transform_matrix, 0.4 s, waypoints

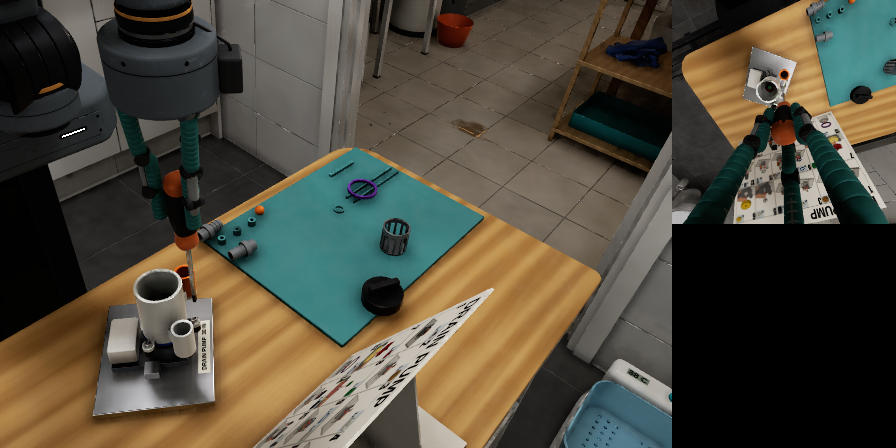R 458 82 269, -1 2 -100, -39 92 2, 31. Base. Camera 880 -180 672, -47 60 -65, 74 67 8
matrix: -0.919 -0.394 -0.011 0.458 -0.394 0.919 0.019 0.082 0.003 0.022 -1.000 0.269; gripper: 0.031
base: 0.000 0.000 0.000

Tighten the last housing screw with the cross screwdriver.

matrix: -0.920 -0.392 -0.007 0.458 -0.392 0.920 0.020 0.082 -0.001 0.021 -1.000 0.251; gripper: 0.018
